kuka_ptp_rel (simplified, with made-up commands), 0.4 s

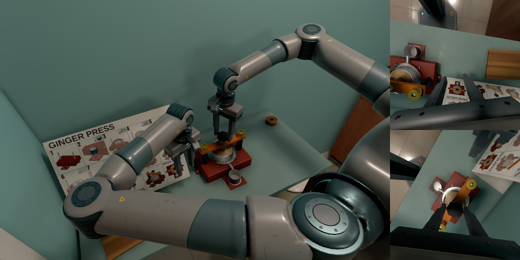R joints 100 11 -103 98 -82 78 -21, 556 41 183, 0 0 -100, 96 28 0, 56. L joints 84 50 -87 118 -95 90 -103, 532 247 146, 1 0 -100, -15 99 0, 50. Torso joints 869. Base. Camera 52 491 841, 62 -39 -68, -56 -83 -4

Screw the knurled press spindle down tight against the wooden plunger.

R: PTP_REL {A1 -1.53, A2 0.25, A3 2.06, A4 0.07, A5 -1.44, A6 2.03, A7 -46.94}
